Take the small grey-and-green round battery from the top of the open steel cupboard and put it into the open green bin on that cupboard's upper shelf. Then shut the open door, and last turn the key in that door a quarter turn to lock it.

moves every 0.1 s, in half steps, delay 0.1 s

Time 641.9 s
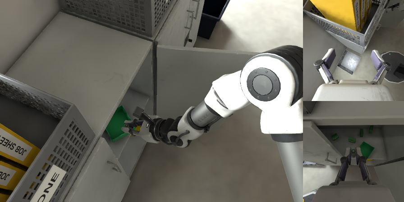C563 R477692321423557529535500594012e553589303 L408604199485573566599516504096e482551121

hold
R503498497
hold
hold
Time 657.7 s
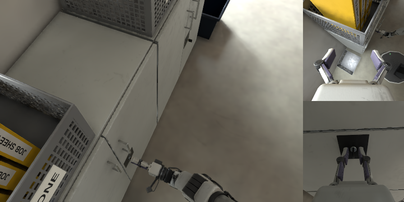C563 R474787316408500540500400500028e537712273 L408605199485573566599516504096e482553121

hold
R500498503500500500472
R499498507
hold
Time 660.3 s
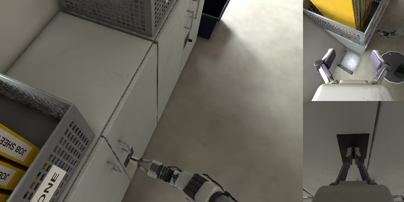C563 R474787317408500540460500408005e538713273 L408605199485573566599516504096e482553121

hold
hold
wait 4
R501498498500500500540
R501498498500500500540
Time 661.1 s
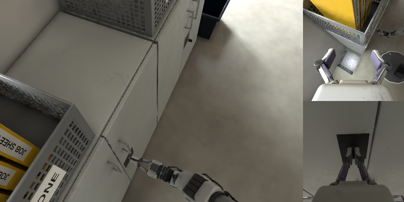C563 R474787317408500540460500408005e538713273 L408605199485573566599516504096e482553121

R501498498500500500540
R500496500500500500540
R500496500500500500540
R500496500500500500539
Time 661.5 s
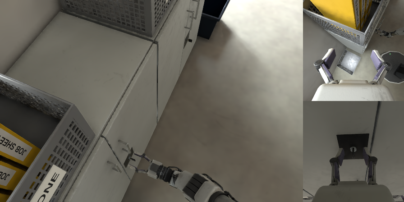C563 R474787317408500540460500408068e538712273 L408605199485573566599516504096e482553121

hold
hold
hold
R512498495504500498500
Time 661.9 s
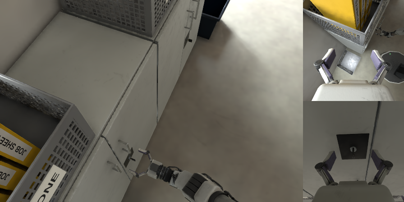C563 R474787317408500540460500408096e538712273 L408605199485573566599516504096e482553121

R532498487507502498500
R552498478
R567496470
R576498465
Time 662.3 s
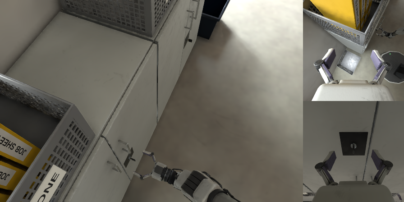C563 R483787313409501541459503409096e536710276 L408605199485573566599516504096e482553121

R582498464
R570498470
R555498475
R534498484
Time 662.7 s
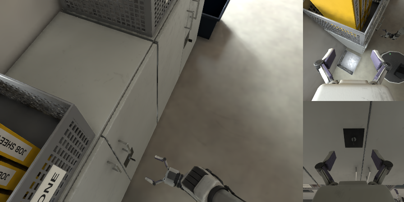C563 R497787307409501541459503409096e538709278 L408605199485573566599516504096e482553121

hold
R504498498
hold
hold
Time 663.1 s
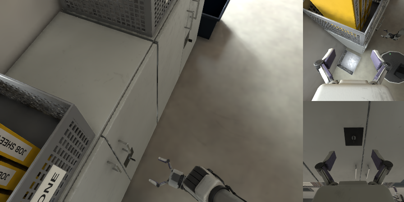C563 R498787306409500540460503409096e538709278 L408605199485573566599516504096e482553121

hold
hold
hold
hold
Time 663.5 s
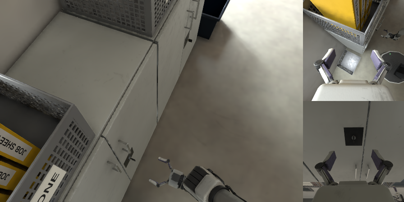C563 R498787306409500540460503409096e538709278 L408605199485573566599516504096e482553121

hold
hold
hold
hold
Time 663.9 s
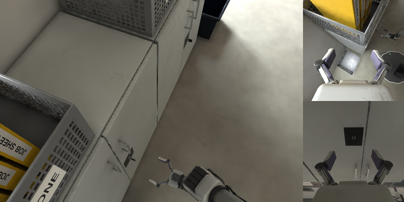C563 R498787306409500540460503409096e538709278 L408605199485573566599516504096e482553121

done
